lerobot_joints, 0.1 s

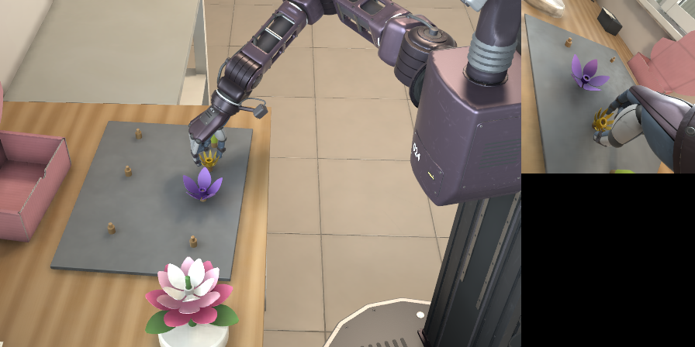R joints 97 79 -119 114 62 -35 31, 454 -299 44, 0 0 -100, 95 31 0, 21, tips 13 16 105, 12 63 105, 5 36 63, -8 34 56, -18 33 50. Torso joints 594. Base. Camera 592 783 1003, -17 -71 -68, -97 22 0
{"j1.pos": 96.8, "j2.pos": 78.9, "j3.pos": -119.3, "j4.pos": 114.1, "j5.pos": 62.4, "j6.pos": -35.1, "j7.pos": 30.7, "grip.pos": 26, "thumb_x.pos": 12.7, "thumb_y.pos": 15.9, "thumb_z.pos": 104.8, "index_x.pos": 12.4, "index_y.pos": 63.1, "index_z.pos": 105.4, "middle_x.pos": 5.2, "middle_y.pos": 36.5, "middle_z.pos": 62.8, "ring_x.pos": -8.2, "ring_y.pos": 33.8, "ring_z.pos": 55.9, "little_x.pos": -17.8, "little_y.pos": 33.0, "little_z.pos": 49.7, "t1.pos": 594.0, "forward.pos": 0.0, "left.pos": 0.0, "turn_left.pos": 0.0}

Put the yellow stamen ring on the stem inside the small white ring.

{"j1.pos": 97.1, "j2.pos": 79.0, "j3.pos": -119.2, "j4.pos": 114.2, "j5.pos": 62.9, "j6.pos": -35.3, "j7.pos": 30.3, "grip.pos": 7, "thumb_x.pos": 12.7, "thumb_y.pos": 19.3, "thumb_z.pos": 103.8, "index_x.pos": 13.0, "index_y.pos": 57.3, "index_z.pos": 104.4, "middle_x.pos": 5.2, "middle_y.pos": 36.5, "middle_z.pos": 60.3, "ring_x.pos": -8.2, "ring_y.pos": 33.8, "ring_z.pos": 54.0, "little_x.pos": -17.8, "little_y.pos": 33.0, "little_z.pos": 48.3, "t1.pos": 594.0, "forward.pos": -0.1, "left.pos": 0.0, "turn_left.pos": 0.0}
